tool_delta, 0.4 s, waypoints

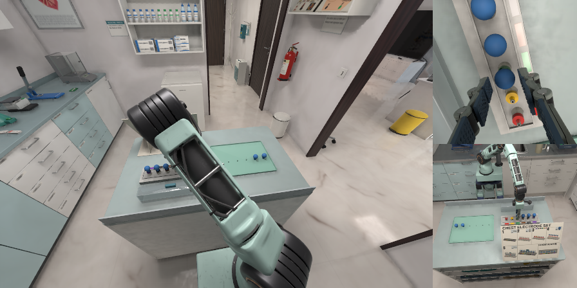R -232 614 515, 0 100 0, -16 0 99, 42. Base. Camera 1573, 0 68 73, 100 0 0

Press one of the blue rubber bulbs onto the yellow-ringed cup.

R344509486500500500500 B500500500
